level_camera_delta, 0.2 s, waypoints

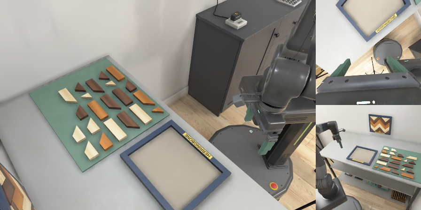R 289 595 421, 0 100 0, -9 0 100, 110. Base. Camera 855, 0 74 67, 100 0 0

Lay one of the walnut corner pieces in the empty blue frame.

R499500501 B517471531
